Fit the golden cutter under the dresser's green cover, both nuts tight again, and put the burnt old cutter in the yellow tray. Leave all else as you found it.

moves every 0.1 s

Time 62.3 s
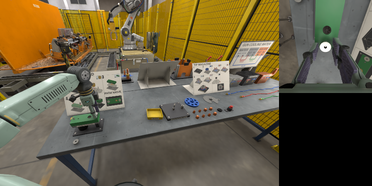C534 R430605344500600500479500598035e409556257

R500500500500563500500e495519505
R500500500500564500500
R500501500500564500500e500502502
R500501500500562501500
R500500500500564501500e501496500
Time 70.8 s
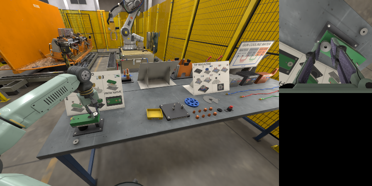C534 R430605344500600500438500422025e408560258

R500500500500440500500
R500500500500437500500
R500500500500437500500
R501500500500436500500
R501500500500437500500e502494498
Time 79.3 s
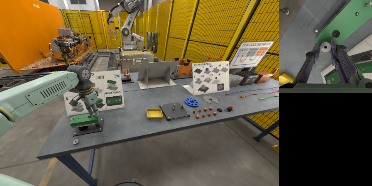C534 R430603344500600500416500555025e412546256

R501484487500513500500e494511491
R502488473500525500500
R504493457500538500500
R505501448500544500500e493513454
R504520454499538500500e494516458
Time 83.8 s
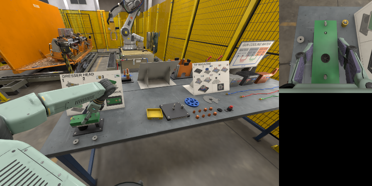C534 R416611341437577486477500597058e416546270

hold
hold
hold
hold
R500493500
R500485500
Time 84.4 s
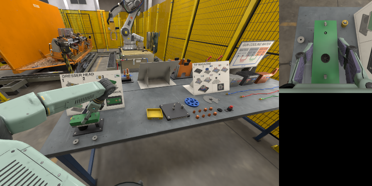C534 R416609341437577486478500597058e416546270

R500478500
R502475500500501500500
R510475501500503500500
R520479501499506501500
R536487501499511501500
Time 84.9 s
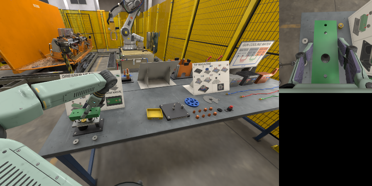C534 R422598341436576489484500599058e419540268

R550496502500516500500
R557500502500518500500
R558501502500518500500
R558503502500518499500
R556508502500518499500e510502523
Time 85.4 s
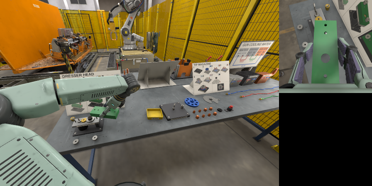C534 R450599343436576510515500599058e423536275

R545523502500515500500e508509527
R533539502499510500500
R516549501
R506549500500501499500
R501541499
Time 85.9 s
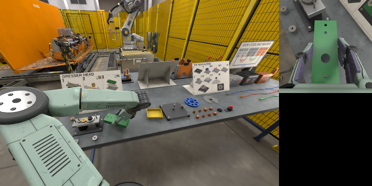C534 R462620343438576517527500596058e426544288

R500529499
R500519500
R500514500
R500506500
hold
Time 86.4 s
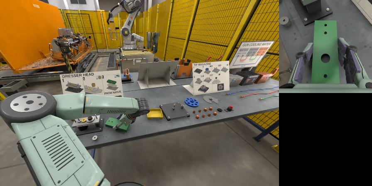C534 R462627343438577517527500596058e426549291

hold
R500500500500500500516
hold
hold
hold
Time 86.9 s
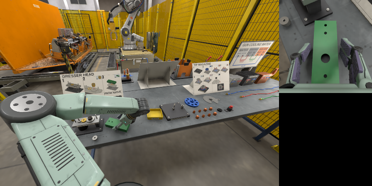C534 R462627343438577517527500596074e426549291

hold
hold
R500499500500500499500
R500491500499500497500
R500481500498500493500
R500469500496500488500
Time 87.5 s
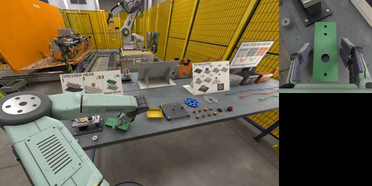C534 R462624343442580516527500596074e424548288

R499459499495500484500
R492456499495499481500
R483458500494497479468e479508463
R469468500495490480500e480514466
R456478500496482482500e483515470
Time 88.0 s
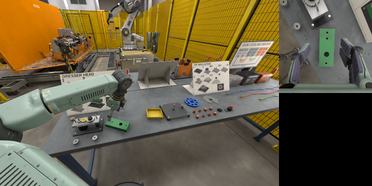C534 R455604343470595507522500598070e415549270

R447488499498479485500
R445495499499480486500
R445498499500480487500
R448499500500482488500
R461505500501486491500
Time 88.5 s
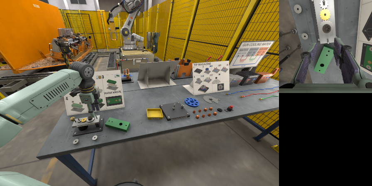C534 R429600342495600499487500599042e409556257

R474512499501490494500
R487518500
R494520500
R499520500
R500517500500500501476
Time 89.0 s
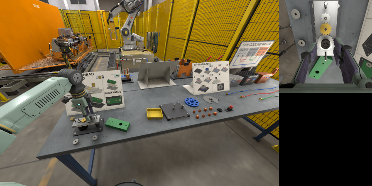C534 R421608342500600500478500597042e407562254

R500510500
hold
R500500500
hold
hold
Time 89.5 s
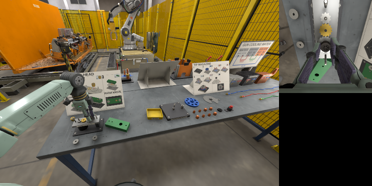C534 R421611342500600500478500598024e406563254

hold
R500500500
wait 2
R500493500
R500485500
R500475500e502492502
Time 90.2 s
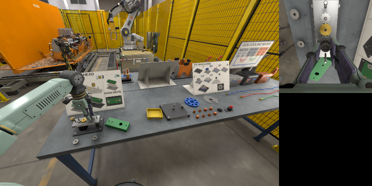C534 R421608342500600500478500597024e407561254

R503470501
R516473503
R531480507500500500500
R546491510
R553498513
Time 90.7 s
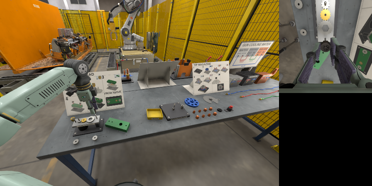C534 R430598344500600500478500598024e409556259

R557502513
R559502514
R559502513e513495532
R558502513e516496535
R558502514
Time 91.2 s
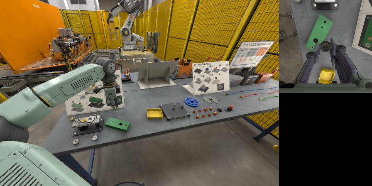C534 R461598352499600500478500598023e416552276

R559502514
R558504513
R556506513
R555510513500502499500e526501536
R556513513501504499500e528505537
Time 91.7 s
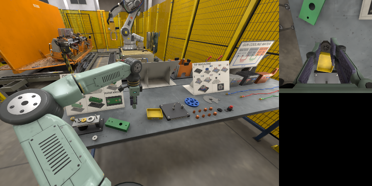C534 R491601359500600500479500598023e428549295

R556518513501507499500
R553520512501510500500
R550522511500511500500
R546523511500510500500
R535519508501507499500
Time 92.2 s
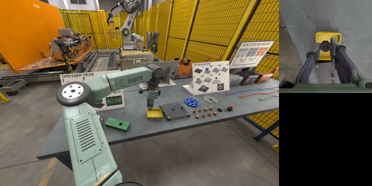C534 R517612366499600499494501600023e445553313

R524513506501505499500
R510505503
hold
R500500500
hold
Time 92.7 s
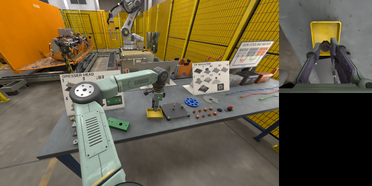C534 R524615367500600500498500600023e449555316

R500501500
R499508501
R499516501500499500500
R499520501
R500519501
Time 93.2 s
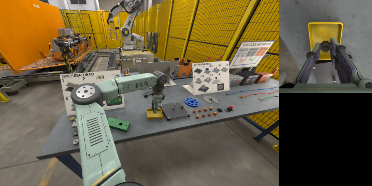C534 R524621368500600500497500600023e449557317

R500517500
R500515500
R500509500e498507501
R500504500e499506501
hold
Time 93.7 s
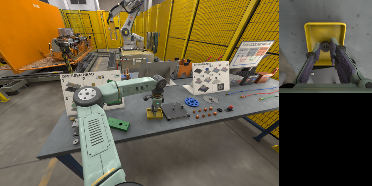C534 R524626368500600500497500600023e448561318

hold
R500500500500500500512
hold
hold
hold
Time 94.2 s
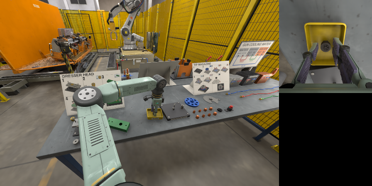C534 R524626368500600500497500600036e448561318

R500498500
R500490500
R498479500
R489469499500499500500
R477465498500498500504
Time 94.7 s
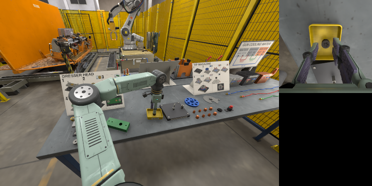C534 R521617367500600500497500600036e447557316

R460469497500497500500
R448476496500496500500
R443481495499496500500
R442482495499496500500e468498470
R441482495499495500500
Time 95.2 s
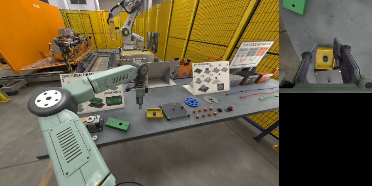C534 R494605365501600500490500599040e432552302

R442484495500495501500
R441486495500496501500
R439488495500496501500
R440492495499497500500
R440495496499497500500
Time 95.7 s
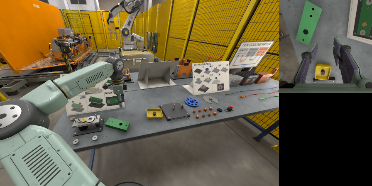C534 R464599362501600500483500599040e420551285

R440498496e484507475
R438499495500498501500e485508476
R440500495500497501500e488506478
R439500495500497501500e490505480
R438500495500497501500e491506483
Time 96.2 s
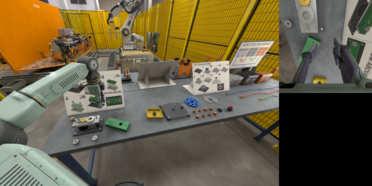C534 R432598359501600500479500598040e413554273

R440500495
R439501495500498501500
R440501495500497500500
R439500495500497501500
R440501495500498501500
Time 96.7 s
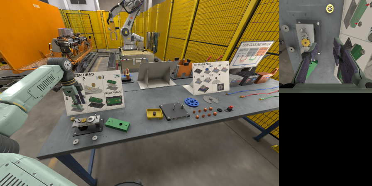C534 R401599355501600500474500597040e411557268

R441506495500498501500
R445514496500497501500
R462531498
R480544499
R494541501
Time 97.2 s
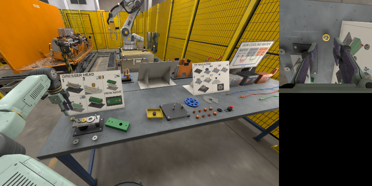C534 R381612353501600500471501596040e409564269

R499528501
R500514500
R500505500
hold
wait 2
R500507500500499500500
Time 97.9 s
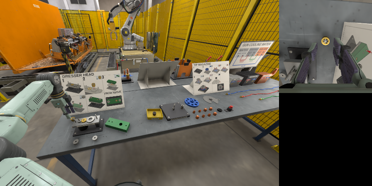C534 R381618354500600500471500596040e408567268

R500514500500498500500
R499519500
R500517500500499500500
R500516500
R500513501
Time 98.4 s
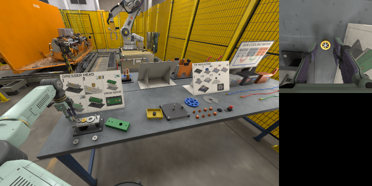C534 R381626354500600500469500595040e407571268

R500508500
hold
hold
R500499500500499500478
hold
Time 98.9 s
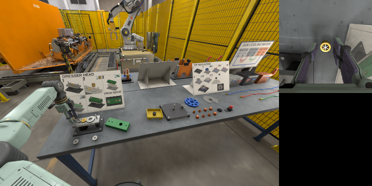C534 R381628354500600500469500595039e407572267

hold
hold
hold
hold
hold
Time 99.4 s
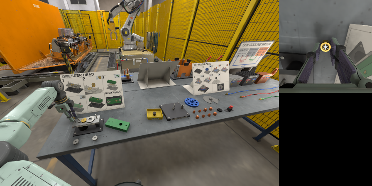C534 R381628354500600500469500595024e407572267

hold
R500491500
R501480500
R504466499
R509456497
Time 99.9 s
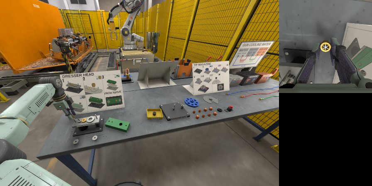C534 R381620354500600500469500595024e408568267

R515451495
R521450494500501499500e504479494
R533459491500502499500
R543471487500503500500
R550485484500504500500
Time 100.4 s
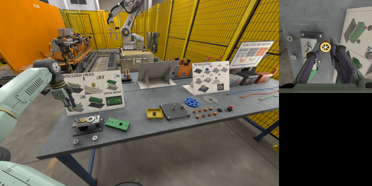C534 R395599350499600501471499596024e409558262

R554494483499504499500
R552501484499504499500
R548504486499504499500
R535513489
R520522494
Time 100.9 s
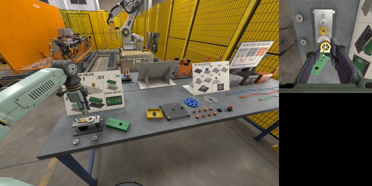C534 R419599343499600500477500597024e408555255

R507525498500501498500
R502522500
R500513500
hold
R500500500
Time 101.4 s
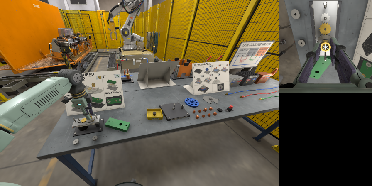C534 R421608342501600500478500598024e407560253

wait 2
R500502500500499500500
R500504500
R500506500500499501500
R500506500
R500506500
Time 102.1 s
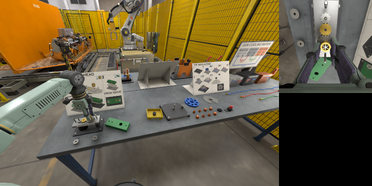C534 R421610342500600500477500597024e407560253

R500506500
R500505500
R500504500
hold
hold
R500500500
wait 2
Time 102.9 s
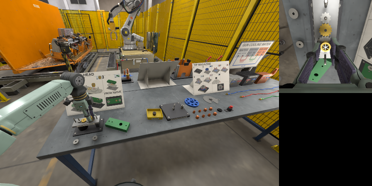C534 R421611342500600500477500597024e407561253

hold
R500500500500500500518
hold
hold
hold
hold
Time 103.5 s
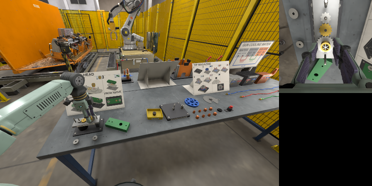C534 R421611342500600500477500597042e407561253

hold
R500498500
R500490500
R501480500
R506472500500502502500
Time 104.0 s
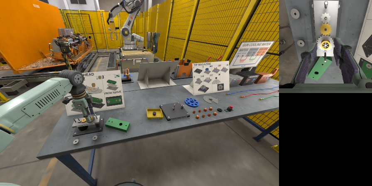C534 R421607342500600500477500597042e407559253

R516473500499506506538
R535484500498512513500
R549498501497517519500
R557505501498520523500
R554506501500520522500e519478532
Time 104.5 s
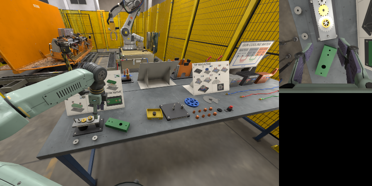C534 R439601343475597500499500600066e414546262

R551506500502520521500e515493536
R546511500503518520500e515500539
R536521501504513519500e518498539
R527528501504508517500
R513527501504504512500
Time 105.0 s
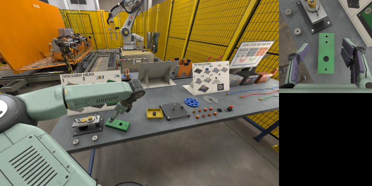C534 R460609343444581515526500597080e423543282

R505522500503502508500
R500512500
R500504500500500501500
hold
hold
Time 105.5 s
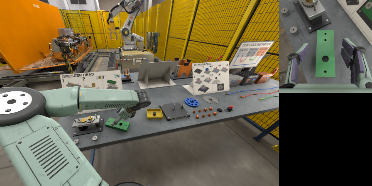C534 R462615343438576518527500596080e426543287

R500509500
R500517500
R500522500
R500521500
R500521500
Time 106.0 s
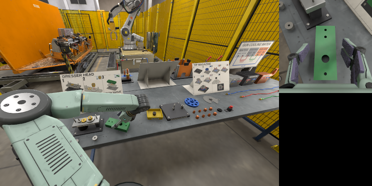C534 R462623343438577517527500596080e425547290

R500517500
R500510500
hold
hold
R500500500500500500472
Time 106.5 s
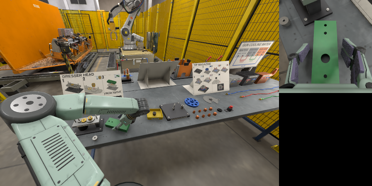C534 R462628343438577518527500596080e425550291

hold
hold
hold
hold
hold
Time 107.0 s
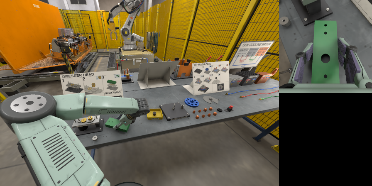C534 R462628343438577518527500596058e425550291

hold
hold
hold
hold
R500490500
R500478500
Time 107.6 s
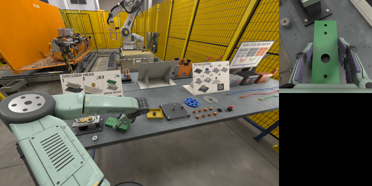C534 R462625343438577518527500596058e425549291

R500462500
R499452500
R491445500500498500500
R479447499500494500500
R460463499500487500500
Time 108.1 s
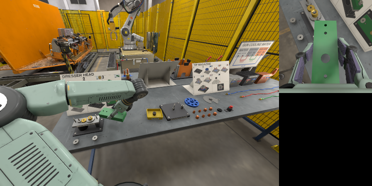C534 R456601343438577514522499598058e425538280

R446483498500482501500
R438495498500479501500
R436498497500480501500e488506481
R439498497500481501500e489508486
R444500497500482501500
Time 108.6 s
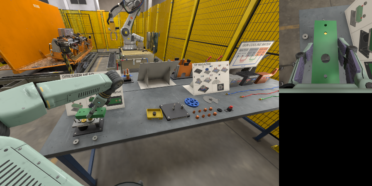C534 R425598341437577492487500599058e419539269

R460503499500487501500
R477506499500493501500
R490505500
hold
hold
hold
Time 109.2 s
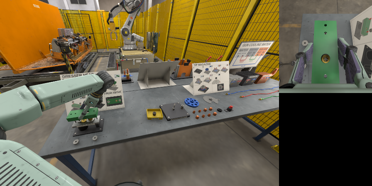C534 R416600341437577486478500598058e418541268

R501501500
R501503500
R500505500
R500506500
R500506500
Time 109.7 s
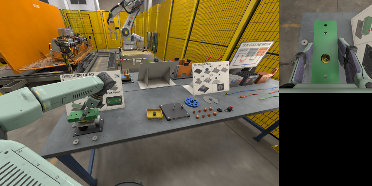C534 R416603341437577486478500598058e417542268

R501505500
R501505500
R500505500
R500506500
R500506500
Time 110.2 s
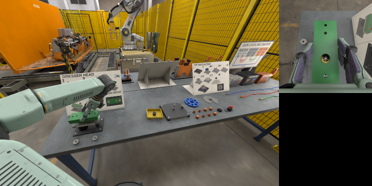C534 R416605341437577486478500598058e417543269

R500506500
R500505500
R500505500
R500505500
R501506500
